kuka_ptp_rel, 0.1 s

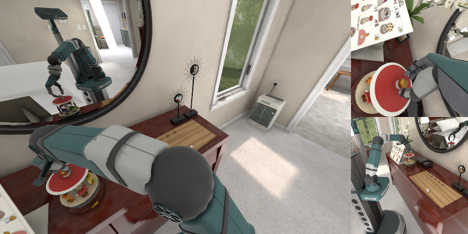R joints -68 25 79 37 -16, 293 604 222, 17 -3 -98, 15 99 0, 34, tips 15 22 124, 24 71 125, 7 72 125. Torso joints 489. Base. Camera 27 174 675, 80 0 -60, 0 -100 0

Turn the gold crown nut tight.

PTP_REL {A1 -0.05, A2 0.05, A3 0.69, A4 -0.74, A5 0.04}
GRIP(34.1)
